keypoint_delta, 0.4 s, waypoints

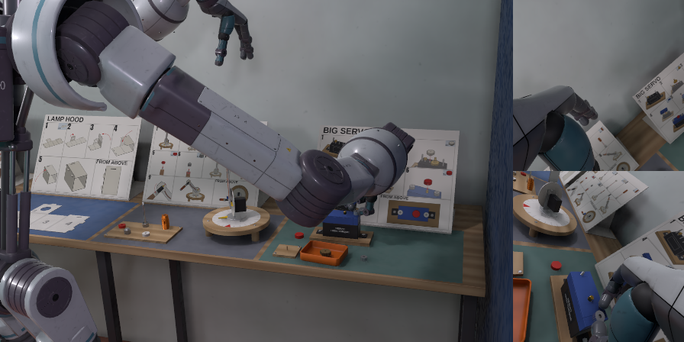R 253 623 1510, 0 100 0, -48 1 88, 9, tips 24 37 133, 26 79 135, 9 54 93. L -72 192 1643, 0 100 0, -52 0 -85, 119, tips 21 14 152, 30 -130 154, 6 -130 154. Base. Camera 704, -1 31 95, 100 5 0

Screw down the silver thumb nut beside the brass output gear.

R498501502508500518489500482t500500500i500500500m500500499 L499500501501500499501500499 B500500500
